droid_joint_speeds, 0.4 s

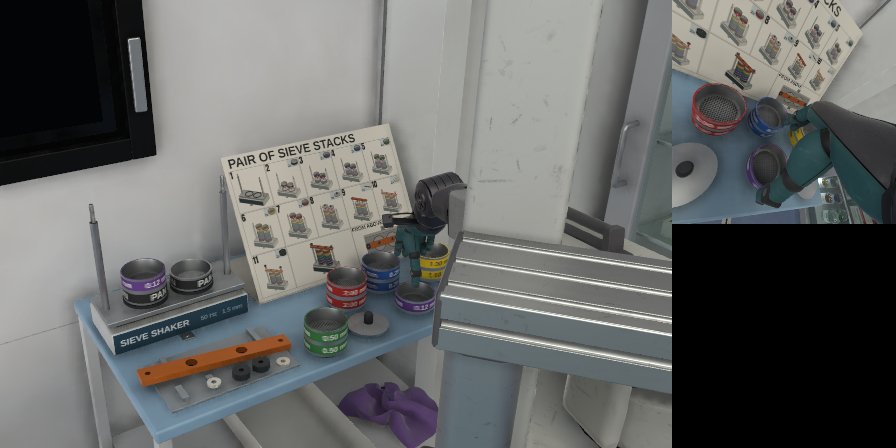R joints -36 81 55 -8 -45 14, 568 379 97, 0 1 -100, 90 44 0, 93, tips 15 -10 122, 24 103 119, 6 105 123, -8 31 78, -18 32 70. Torso joints 679. Base. Camera -677 154 814, 86 26 -45, 30 -96 2

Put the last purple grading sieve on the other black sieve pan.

[0.07, -0.15, 0.014, 0.00, 0.16, 0.00, 0.00, 0.000, 0.000, 0.000, 0.000, 0.000, 0.000, 0.000, 0.000, 0.000, 0.000, 0.000, 0.000, 0.000, 0.000, 0.000, 0.000, 0.000, 0.000, 0.000]
